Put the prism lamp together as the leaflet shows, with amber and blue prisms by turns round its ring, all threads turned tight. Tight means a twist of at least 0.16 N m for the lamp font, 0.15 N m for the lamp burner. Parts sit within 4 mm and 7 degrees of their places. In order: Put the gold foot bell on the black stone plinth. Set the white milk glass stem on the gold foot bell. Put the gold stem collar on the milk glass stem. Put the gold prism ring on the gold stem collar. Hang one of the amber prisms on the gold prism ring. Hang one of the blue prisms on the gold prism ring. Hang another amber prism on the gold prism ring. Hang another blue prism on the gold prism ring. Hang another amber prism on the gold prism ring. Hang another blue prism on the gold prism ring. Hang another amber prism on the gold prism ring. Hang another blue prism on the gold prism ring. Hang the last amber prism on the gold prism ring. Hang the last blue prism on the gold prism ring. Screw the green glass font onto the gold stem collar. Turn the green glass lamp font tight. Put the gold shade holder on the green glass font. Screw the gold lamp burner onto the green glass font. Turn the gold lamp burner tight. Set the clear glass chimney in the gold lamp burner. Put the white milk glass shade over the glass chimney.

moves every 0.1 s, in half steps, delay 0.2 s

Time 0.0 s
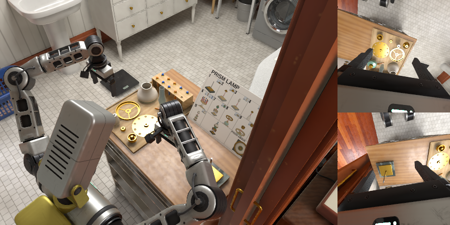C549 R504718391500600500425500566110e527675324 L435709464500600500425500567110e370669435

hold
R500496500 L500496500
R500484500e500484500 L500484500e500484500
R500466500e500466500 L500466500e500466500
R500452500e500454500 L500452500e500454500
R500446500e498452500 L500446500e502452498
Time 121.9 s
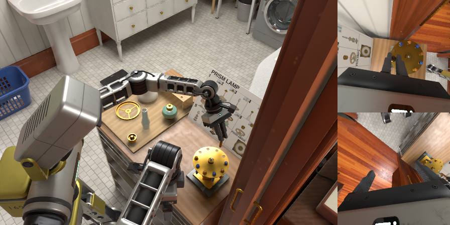C549 R501693335500600500495500600110e469650272 L560733410529585455416500446013e476694453

hold
hold
hold
hold
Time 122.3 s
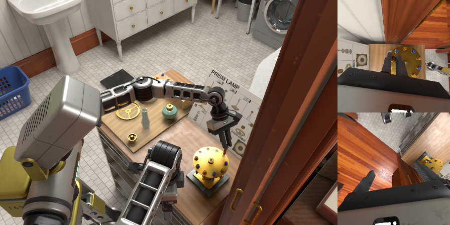C549 R501693335500600500495500600110e469650272 L561734406526585454414500450013e478695450

hold
L500508500
L500520500
L500540500
L500554502
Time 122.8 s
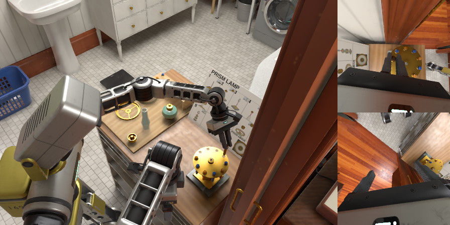C549 R501693335500600500495500600110e469650272 L561737406526585454414500450013e477695450

L500562500
L500558500
L500544500
L500528500
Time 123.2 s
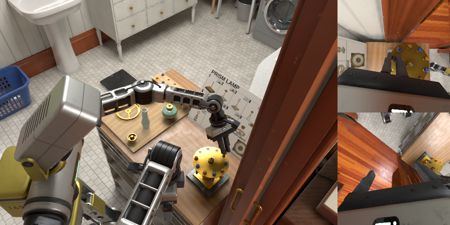C549 R501693335500600500495500600110e469650272 L561749406526585454414500450013e477701450

L498514500
L500506500500500500512
L500502502
hold
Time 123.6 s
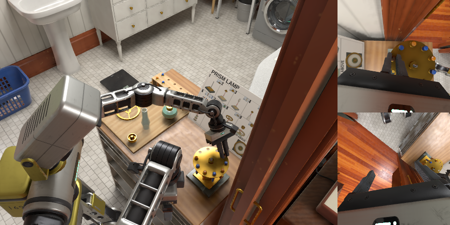C549 R501693335500600500495500600110e469650272 L561752406526585454414500450025e477703450

hold
L500496500
L500484500
L498472504500498500500
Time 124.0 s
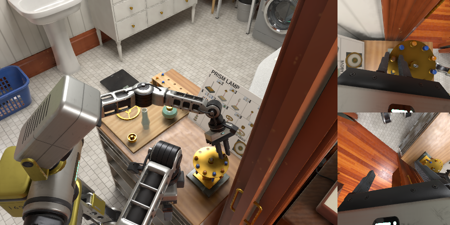C549 R501693335500600500495500600110e469650272 L561752406526585454414500450025e477703450

L484466532500488502500
L468470566500476504500
L455486596500466504500
L448502609501462506503e429486581
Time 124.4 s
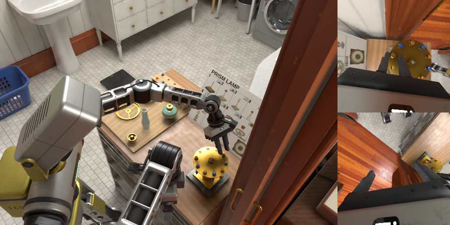C549 R501693335500600500495500600110e469650272 L558745413529585457418499442025e473700457

L445512613501460508500
L445512615501458508500
L443516615501458508500
L443516615501458508500
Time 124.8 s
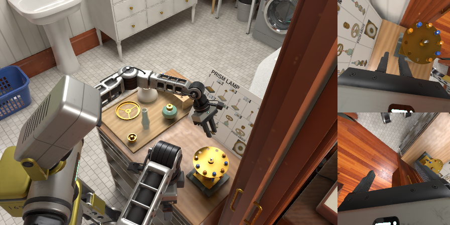C549 R501693335500600500495500600110e469650272 L546747440537588469442496418028e457698473

L445516613501460508500
L445518613501460508500
L443520615503458508500
L443520615503458506500
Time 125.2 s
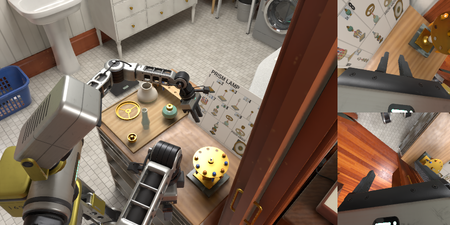C549 R501693335500600500495500600110e469650272 L536750462540589480466494406028e442698482

L443520615501460506500
L443520614501460508500
L441520614501458508500
L441518614503458508500
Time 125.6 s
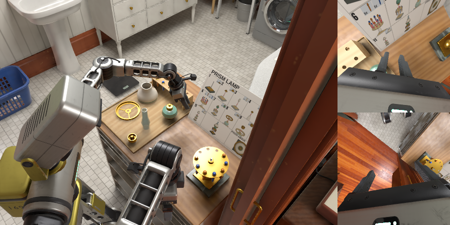C549 R501693335500600500495500600110e469650272 L524755486540592493496494400028e430698486

L441518616503458508500
L441518616503458508500
L441518614503460506500
L441518612501460506500
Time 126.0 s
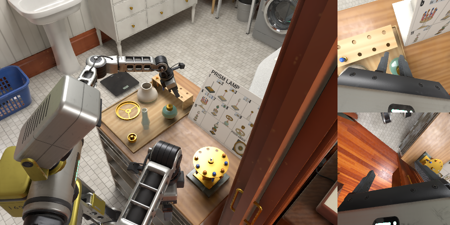C549 R501693335500600500495500600110e469650272 L511759511535594506527496404028e423697487

L444516605501462506500
L449512595503464506500
L462508571503474506500
L477504545502484504500
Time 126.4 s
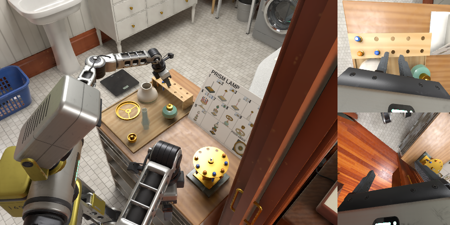C549 R501693335500600500495500600110e469650272 L499762533528595516553498415028e424698487

L490502521
hold
L500500500500500500500
hold
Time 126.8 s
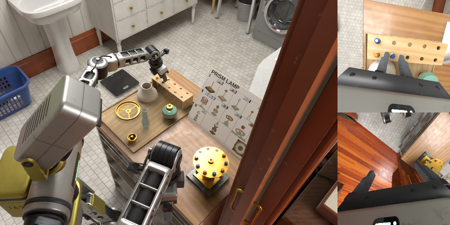C549 R501693335500600500495500600110e469650272 L496763540525595518559500419028e425699487

hold
L500508500
L500518500
L500526500
L500528500
L500520500
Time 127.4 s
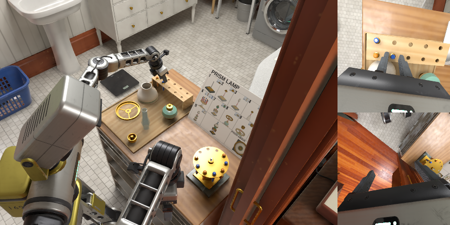C549 R501693335500600500495500600110e469650272 L496767539525595518559500419028e426700487

L500510498500500500481
hold
hold
hold
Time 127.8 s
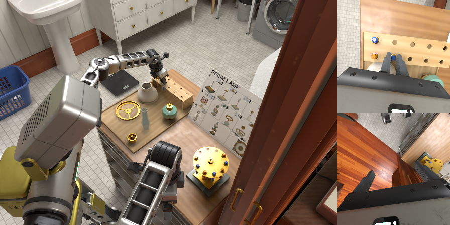C549 R501693335500600500495500600110e469650272 L496769539525595518559500419013e427700487

L500496502
L500484502
L500464500500500500490
L500430500
L503404494
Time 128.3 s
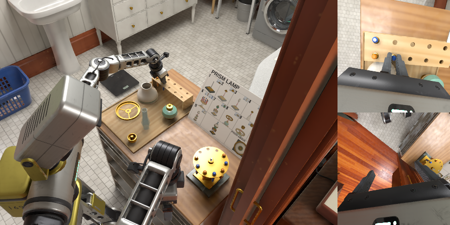C549 R501693335500600500495500600110e469650272 L496765539525595518559500419013e426699487

L520410461
L537432423
L549454400
L555468389
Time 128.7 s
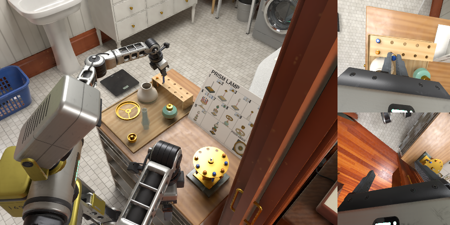C549 R501693335500600500495500600110e469650272 L499749534525595518559500419013e423696487

L557476385
L559478382
L557480383
L557484383e553494490
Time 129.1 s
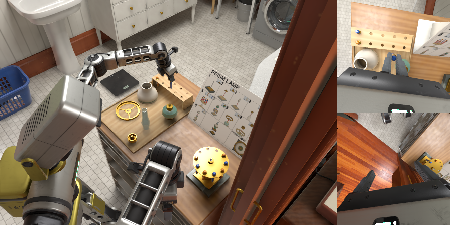C549 R501693335500600500495500600110e469650272 L510742511525595519559500419013e427696487

L557484385e559494487
L557484385e566496480
L557486383e571498471
L559486382e576494465
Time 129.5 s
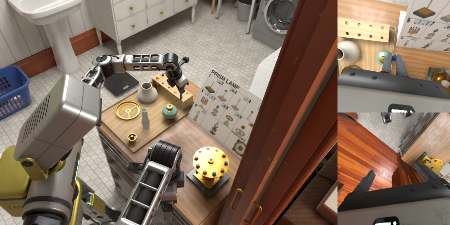C549 R501693335500600500495500600110e469650272 L523738482525595518559500419013e439695483

L557488385e578492459
L557488385
L557490385
L557490383
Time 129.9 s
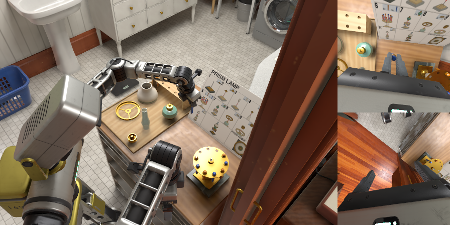C549 R501693335500600500495500600110e469650272 L534735461525595518559500419013e455693474

L559492382500500498500
L557492385
L553496389
L549500400
